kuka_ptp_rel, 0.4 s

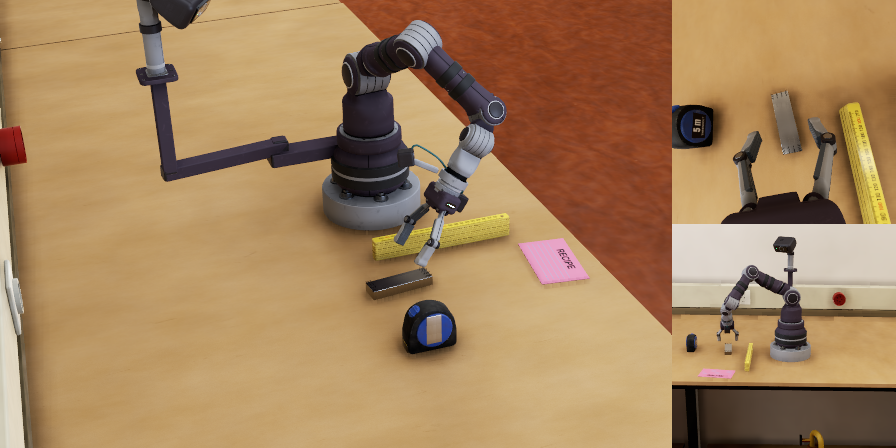R joints -7 54 32 97 69 27 -104, 263 -18 66, 6 -57 -82, -99 -11 0, 60. Camera 1655 -500 929, -85 22 -49, 28 96 -5

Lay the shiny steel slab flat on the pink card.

PTP_REL {A1 1.13, A2 6.43, A3 -2.53, A4 -1.58, A5 -3.24, A6 -5.07, A7 2.15}
